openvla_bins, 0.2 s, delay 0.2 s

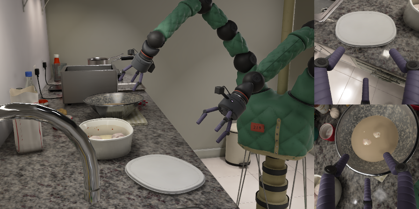R -131 -101 1542, -52 74 43, 29 -31 90, 77. L 179 92 1115, -67 71 -25, -72 -52 47, 95. Camera 466, -1 -97 -24

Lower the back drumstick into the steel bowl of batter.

done
